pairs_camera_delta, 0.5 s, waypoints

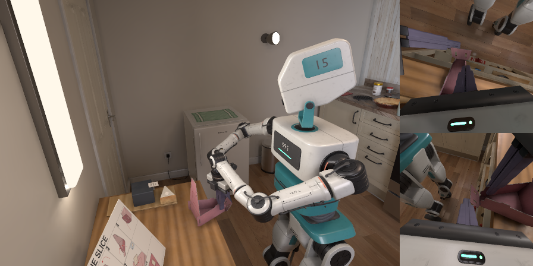R 150 352 1294, 28 90 -34, -94 18 -31, 0. L 103 357 1225, 9 91 40, 62 27 -74, 1. Base. Camera 846, -6 -92 -38

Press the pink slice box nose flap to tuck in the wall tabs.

R: position x=-18 y=-28 z=-37 rotation rx=-0.2 ry=+0.0 rz=-0.1 grip=+1 | L: position x=+0 y=+0 z=+0 rotation rx=+0.3 ry=-0.1 rz=+0.4 grip=-1 | base forward=+1 left=+0 turn_left=+0.0
